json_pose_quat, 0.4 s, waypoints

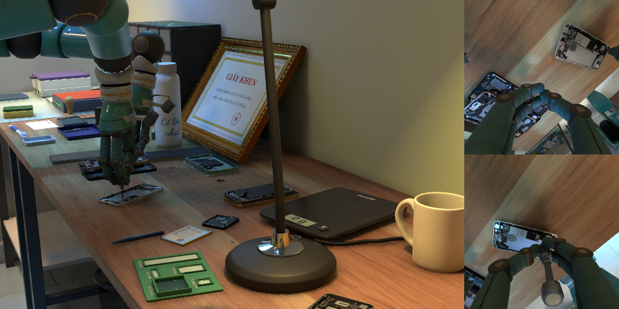R 503 -99 53, 1 0 -100, -71 -70 -1, 3, tips 0 -9 145, 12 9 146, -12 13 145. L 562 49 56, -29 -12 -95, -70 -65 29, 0, tips 0 6 145, 12 -4 146, -12 -3 146. Base. Camera 172 -1256 391, 43 87 -25, 90 -45 -2
{"right": {"position": [0.503, -0.099, 0.053], "rotation": [0.002, -0.923, 0.385, -0.004], "gripper": 0.003, "thumb": [0.000, -0.009, 0.145], "index": [0.012, 0.009, 0.146], "middle": [-0.012, 0.013, 0.145]}, "left": {"position": [0.562, 0.049, 0.056], "rotation": [0.112, 0.903, -0.400, -0.108], "gripper": 0.000, "thumb": [0.000, 0.006, 0.145], "index": [0.012, -0.004, 0.146], "middle": [-0.012, -0.003, 0.146]}, "base": [0.000, 0.000, 0.000]}

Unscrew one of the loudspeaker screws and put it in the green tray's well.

{"right": {"position": [0.503, -0.100, 0.056], "rotation": [0.002, -0.922, 0.387, -0.003], "gripper": 0.000, "thumb": [0.000, 0.011, 0.134], "index": [0.012, -0.001, 0.142], "middle": [-0.012, -0.010, 0.134]}, "left": {"thumb": [0.000, 0.004, 0.144], "index": [0.012, -0.002, 0.145], "middle": [-0.012, -0.002, 0.146]}}
